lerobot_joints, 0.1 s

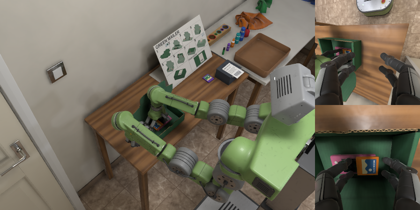R joints -26 33 39 28 44 -125 -20, 596 50 814, 0 0 -100, 1 100 0, 72, tips 18 -44 147, 18 44 146, -18 44 146, -18 -44 147. L joints 12 6 81 24 86 -151 -31, 556 208 907, 0 -37 -93, 0 93 -37, 60, tips 18 38 147, 18 -38 147, -18 -38 147, -18 38 147. Torso joints 621. Base. Camera -48 728 2182, 42 -45 -79, -72 -69 0
{"right_j1.pos": -25.7, "right_j2.pos": 33.3, "right_j3.pos": 39.0, "right_j4.pos": 27.8, "right_j5.pos": 43.6, "right_j6.pos": -124.6, "right_j7.pos": -20.1, "right_grip.pos": 57, "right_thumb_x.pos": 18.2, "right_thumb_y.pos": -44.2, "right_thumb_z.pos": 146.6, "right_index_x.pos": 18.4, "right_index_y.pos": 44.0, "right_index_z.pos": 146.4, "right_middle_x.pos": -18.4, "right_middle_y.pos": 43.8, "right_middle_z.pos": 146.4, "right_ring_x.pos": -18.4, "right_ring_y.pos": -44.0, "right_ring_z.pos": 146.6, "left_j1.pos": 12.1, "left_j2.pos": 5.7, "left_j3.pos": 81.4, "left_j4.pos": 23.8, "left_j5.pos": 85.7, "left_j6.pos": -150.7, "left_j7.pos": -30.9, "left_grip.pos": 47, "left_thumb_x.pos": 18.4, "left_thumb_y.pos": 38.0, "left_thumb_z.pos": 146.8, "left_index_x.pos": 18.4, "left_index_y.pos": -37.7, "left_index_z.pos": 146.6, "left_middle_x.pos": -18.4, "left_middle_y.pos": -38.1, "left_middle_z.pos": 146.7, "left_ring_x.pos": -18.4, "left_ring_y.pos": 38.1, "left_ring_z.pos": 147.0, "t1.pos": 621.3, "forward.pos": 0.0, "left.pos": 0.0, "turn_left.pos": 0.0}

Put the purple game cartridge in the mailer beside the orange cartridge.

{"right_j1.pos": -25.5, "right_j2.pos": 32.7, "right_j3.pos": 41.7, "right_j4.pos": 28.7, "right_j5.pos": 46.7, "right_j6.pos": -129.6, "right_j7.pos": -17.1, "right_grip.pos": 57, "right_thumb_x.pos": 18.2, "right_thumb_y.pos": -43.7, "right_thumb_z.pos": 146.6, "right_index_x.pos": 18.4, "right_index_y.pos": 44.4, "right_index_z.pos": 146.4, "right_middle_x.pos": -18.4, "right_middle_y.pos": 44.3, "right_middle_z.pos": 146.4, "right_ring_x.pos": -18.4, "right_ring_y.pos": -44.4, "right_ring_z.pos": 146.6, "left_j1.pos": 12.1, "left_j2.pos": 5.5, "left_j3.pos": 81.3, "left_j4.pos": 24.0, "left_j5.pos": 85.6, "left_j6.pos": -150.6, "left_j7.pos": -31.0, "left_grip.pos": 47, "left_thumb_x.pos": 18.4, "left_thumb_y.pos": 37.9, "left_thumb_z.pos": 146.9, "left_index_x.pos": 18.4, "left_index_y.pos": -37.7, "left_index_z.pos": 146.7, "left_middle_x.pos": -18.4, "left_middle_y.pos": -38.4, "left_middle_z.pos": 146.7, "left_ring_x.pos": -18.4, "left_ring_y.pos": 38.4, "left_ring_z.pos": 147.0, "t1.pos": 622.5, "forward.pos": 0.2, "left.pos": -0.2, "turn_left.pos": 0.0}
